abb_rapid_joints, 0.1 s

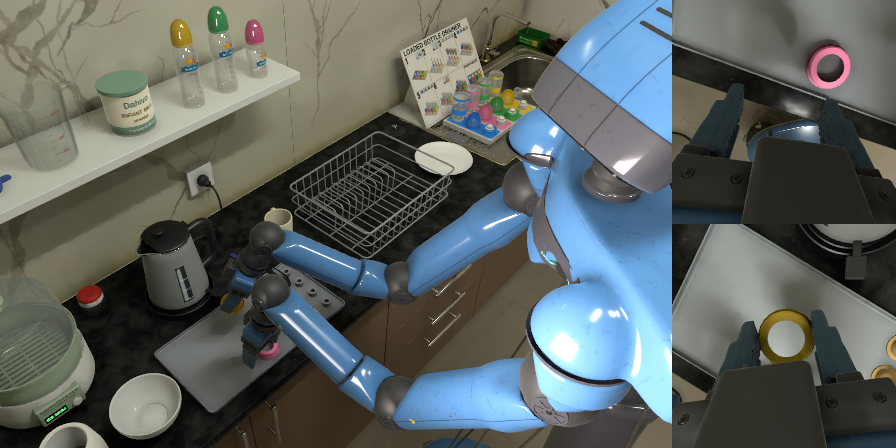R joints -6 34 86 0 -91 0, 710 -146 133, 48 5 -88, 11 -99 0, 49. L joints -26 34 83 0 -104 2, 608 -37 101, 21 -9 -97, -41 -91 0, 72. Torso joints 670. Base. Camera 306 690 1152, 13 -74 -66, -99 -16 -1
T_ROB_R: MoveAbsJ [-6.3,33.8,86.1,0.0,-91.1,0.0], vmax, fine, tool0;
T_ROB_R: g_MoveTo 49.5;
T_ROB_L: MoveAbsJ [-25.8,34.4,83.0,-0.5,-104.3,1.7], vmax, fine, tool0;
T_ROB_L: g_MoveTo 71.6;
Set_torso [669.7];
Set_base [0.0,0.0,0.0];

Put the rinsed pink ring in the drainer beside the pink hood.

T_ROB_R: MoveAbsJ [-1.3,34.5,88.1,2.3,-93.9,-4.2], vmax, fine, tool0;
T_ROB_R: g_MoveTo 38.2;
T_ROB_L: MoveAbsJ [-29.5,37.2,75.6,-1.1,-100.3,5.3], vmax, fine, tool0;
Set_base [0.0,-0.1,0.0];
